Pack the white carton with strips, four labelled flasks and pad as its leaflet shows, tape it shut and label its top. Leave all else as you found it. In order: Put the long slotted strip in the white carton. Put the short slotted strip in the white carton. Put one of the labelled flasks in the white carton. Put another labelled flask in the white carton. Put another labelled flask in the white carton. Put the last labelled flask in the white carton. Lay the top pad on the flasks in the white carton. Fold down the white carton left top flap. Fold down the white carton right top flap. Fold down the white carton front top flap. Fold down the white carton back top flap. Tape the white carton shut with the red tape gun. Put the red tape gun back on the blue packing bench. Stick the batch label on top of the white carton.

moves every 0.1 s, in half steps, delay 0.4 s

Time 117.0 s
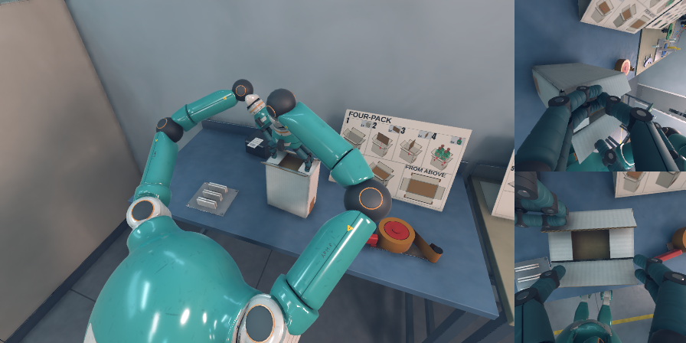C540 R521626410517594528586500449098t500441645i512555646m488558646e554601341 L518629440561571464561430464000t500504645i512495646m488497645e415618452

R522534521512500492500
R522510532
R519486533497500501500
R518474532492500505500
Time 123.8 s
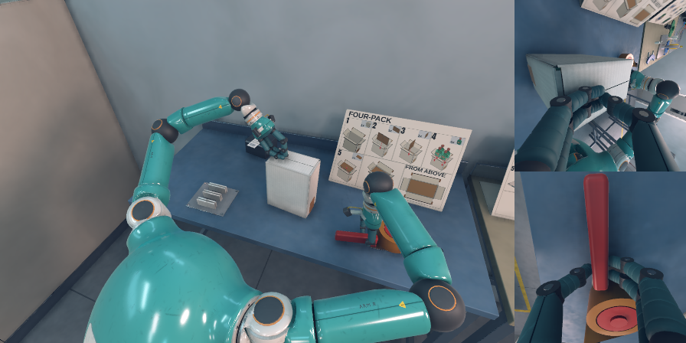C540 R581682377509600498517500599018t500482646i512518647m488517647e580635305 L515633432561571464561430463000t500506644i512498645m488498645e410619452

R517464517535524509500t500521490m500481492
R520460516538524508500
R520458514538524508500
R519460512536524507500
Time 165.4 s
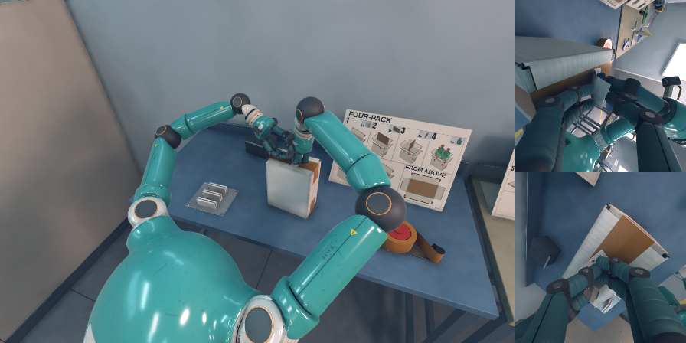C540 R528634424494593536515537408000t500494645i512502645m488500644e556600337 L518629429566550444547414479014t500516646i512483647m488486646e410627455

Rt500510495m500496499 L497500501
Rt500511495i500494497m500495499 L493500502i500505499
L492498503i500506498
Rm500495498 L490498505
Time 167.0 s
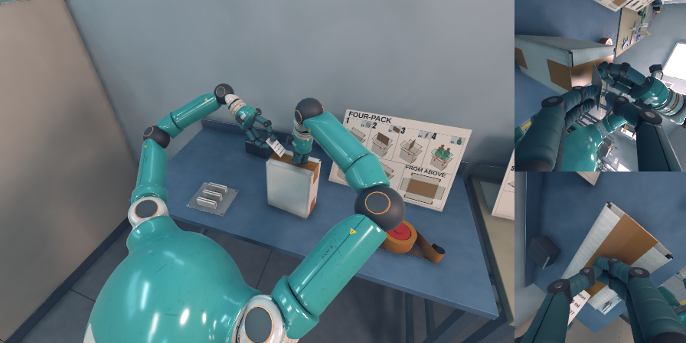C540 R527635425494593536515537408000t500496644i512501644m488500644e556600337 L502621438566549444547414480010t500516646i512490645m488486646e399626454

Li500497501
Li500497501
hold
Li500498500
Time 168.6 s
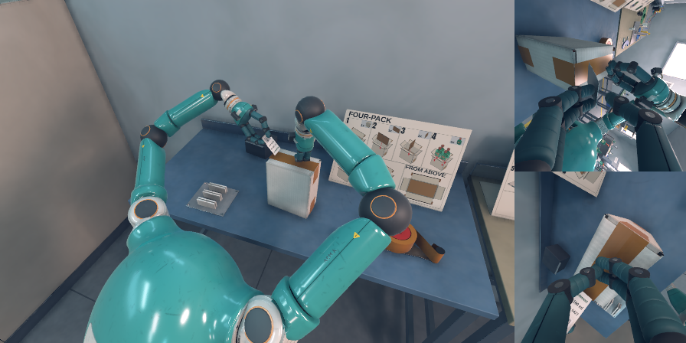C540 R531630423501590544503544410000t500496644i512502645m488501645e558599332 L500620439566549444547414480013t500516646i512485647m488486646e398625453

Rt500500499i500501501m500501501 L555508468493498491500
R502500501502502501500 L555508468491498490500
Rt500500499i500501500 L554508465491500490500
L545514472492498488500
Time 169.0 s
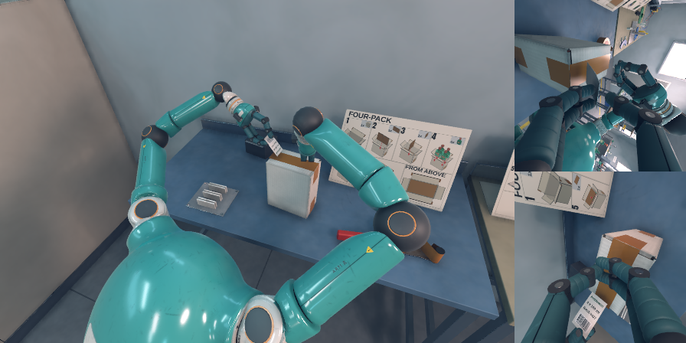C540 R537625420517579559483561423000t500496644i512502645m488501645e562600325 L503620437567547443545413481013t500516646i512485647m488486646e399626454

L528524483492498488500
R493504508501502498500t500501500 L511528494
R481508523501506496500e485500533 L501524498500500500500
R473512532502510494500 L499516502505500508500
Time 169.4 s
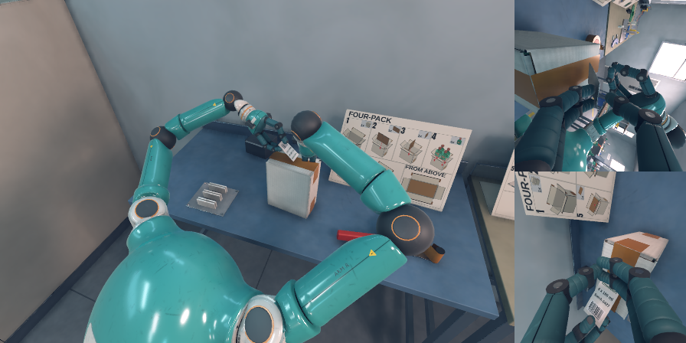C540 R538624420520577561480564426000t500495644i512503646m488502646e563600324 L515622429570539440539409487013t500516646i512486647m488486646e406628455

R469512535502510494500 L499512502509500516500
R478506524502506494500i500499500 L500506500510500519500
L500504500510500519500
R499502502 L500502500510500514500
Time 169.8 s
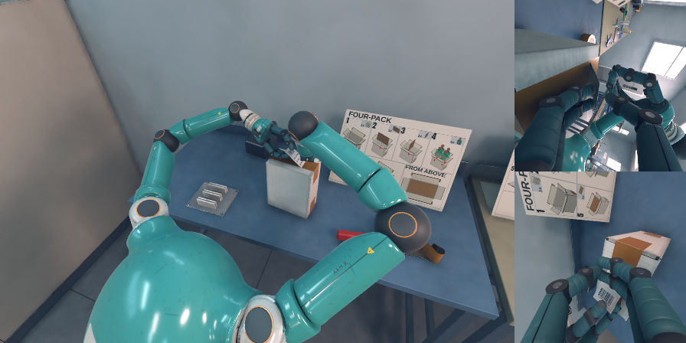C540 R536625422522576561479565427000t500494644i512503645m488502646e562600327 L519627427572533440535407491013t500516646i512486647m488486646e406632456

hold
hold
hold
hold
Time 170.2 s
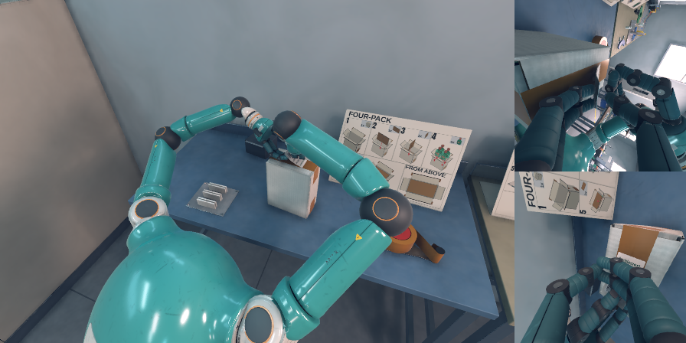C540 R532627427528575560478566428000t500494645i512503646m488502646e557599333 L518629427567546442546413485013t500516646i512486647m488486646e410628455

Rm500501500
hold
R492508503
R486518508
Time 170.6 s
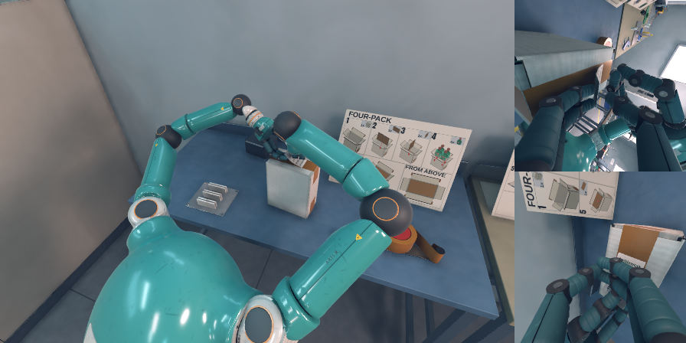C540 R532627428528575560478566428000t500494645i512503646m488502646e557599333 L519629427566549443549414482013t500516646i512486647m488486646e410627455

R484524509
R489522506
R494518504 Li500500501
R497516501
R497518501
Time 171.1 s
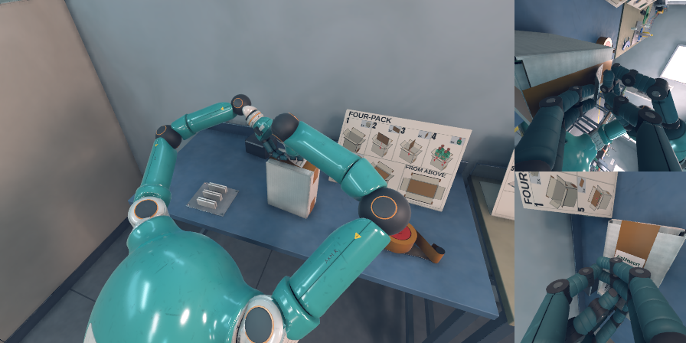C540 R530629429528575560478566428000t500495645i512503646m488503646e557600335 L518629427566549443549414482012t500515646i512486647m488486646e410627455

R497520501 Li500503499
R499522504t500501499
R498526506 Li500506497
R498526506 Li500508496
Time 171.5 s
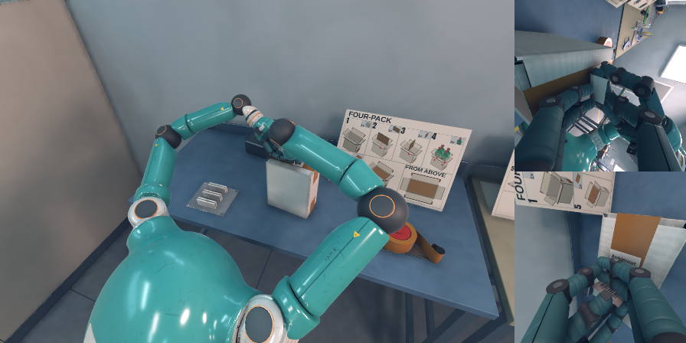C540 R529633429528574561478566428000t500494645i512503646m488501645e557601336 L518629427566549444549415482014t500515646i512483648m488486646e410627455

Rt500502499
Rm500507502 Li500510495
Rt500502499 Li500511494
Li500512494
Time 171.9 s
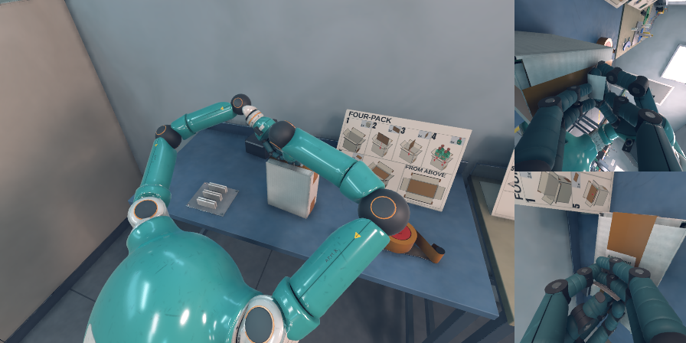C540 R529634429528574561478567429000t500492645i512502646m488497644e558602336 L518629427566550444549415482015t500515646i512480649m488486646e410627455

R499520508m500508503 Li500513493
R499518508 Li500513493
R500516506t500502499m500509503 Li500513493
R500518506 Li500513493
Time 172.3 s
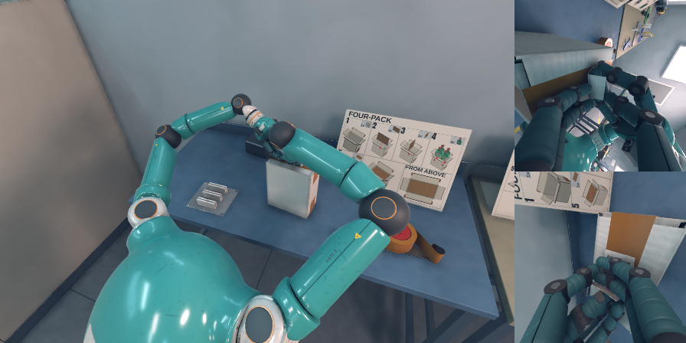C540 R529634429527574561478566429000t500491645i512502646m488496643e558602336 L518629427566550444549415482015t500515646i512481649m488486646e411627455

Rm500509503 Li500513494
Rt500501499 Li500514494
hold
Rm500510503 L499500502i500515494
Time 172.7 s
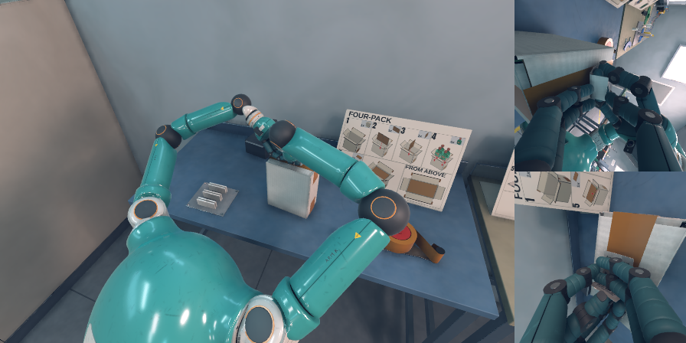C540 R529634429527575561478566429000t500491645i512502646m488496643e558602336 L518629427566550444549415482014t500516646i512483647m488486646e411627455

L495500502
L492498505i500515493
Rt500501499 L488496508
L486496510498500499500
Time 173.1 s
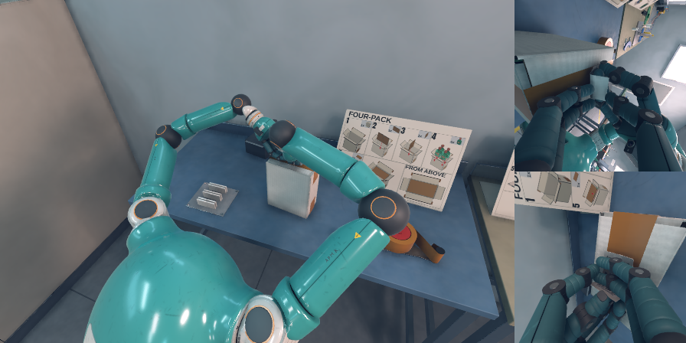C540 R529634429527575561478566429000t500491644i512502645m488496642e558602336 L518629427566550444549415482014t500516646i512484647m488486646e410627455

L486496508
Rm500510504 L488498508
L488500508t500499499i500507497
L488498510i500506497
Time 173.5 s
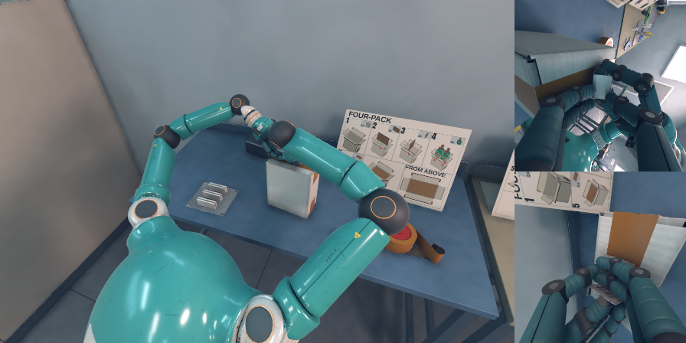C540 R529634429527575561478566429000t500491644i512502645m488497642e558602336 L517630428566550444549415482012t500516646i512487646m488486646e409627455

L485498511i500505498
L490504509i500494503
Li500491504
Li500491504
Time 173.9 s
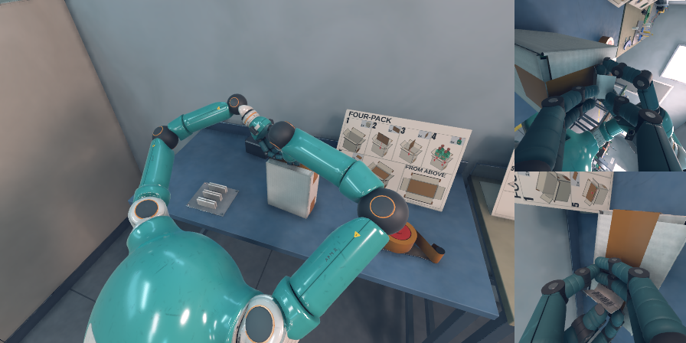C540 R529635429527575561478566429000t500491644i512501645m488499643e558602337 L514629429566549443549415483010t500516646i512492643m488486646e407628455

hold
Rt500499500
Rt500499500
Rt500500501
